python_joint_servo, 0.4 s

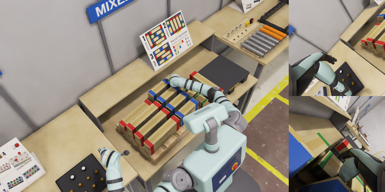R joints 65 46 -44 61 72 -123 147, 631 -400 154, 0 0 -100, 8 -100 0, 53, tips 13 5 105, 18 70 105, 4 71 105. L joints 136 122 -90 122 131 -100 60, 396 399 495, 0 0 -100, -100 0 0, 81, tips 13 10 103, 18 -89 104, 3 -90 105. Torso joints 180. Base. Camera -177 523 1674, 50 -35 -80, -67 -74 -9
right.servo_j([1.136, 0.795, -0.760, 1.066, 1.265, -2.152, 2.567])
right.gripper.move(0.053)
right.move_thumb(0.013, 0.005, 0.105)
right.move_index(0.018, 0.070, 0.105)
right.move_middle(0.004, 0.071, 0.105)
left.servo_j([2.382, 2.127, -1.568, 2.128, 2.279, -1.752, 1.055])
left.gripper.move(0.081)
left.move_thumb(0.013, 0.010, 0.103)
left.move_index(0.018, -0.089, 0.104)
left.move_middle(0.003, -0.090, 0.105)
torso.move(0.180)
base.move(0.000, 0.000, 0.000)

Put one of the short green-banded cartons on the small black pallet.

right.servo_j([1.144, 0.804, -0.746, 1.086, 1.290, -2.194, 2.584])
right.gripper.move(0.036)
right.move_thumb(0.016, 0.051, 0.091)
right.move_index(0.017, 0.041, 0.097)
right.move_middle(0.004, 0.055, 0.101)
left.servo_j([2.382, 2.128, -1.568, 2.129, 2.279, -1.752, 1.054])
